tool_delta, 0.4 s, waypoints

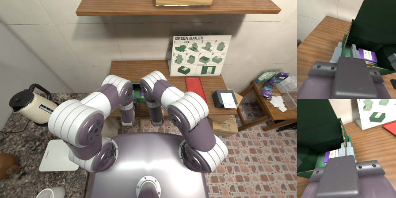R 63 692 452, 5 22 97, 100 7 -7, 6. L -120 686 440, -4 29 96, 100 -5 6, 30. Base. Head 0 60. Camera 792, 0 87 50, 100 0 0

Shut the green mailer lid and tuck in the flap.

R500499500500500500498 L533467466474476522514 B500500500
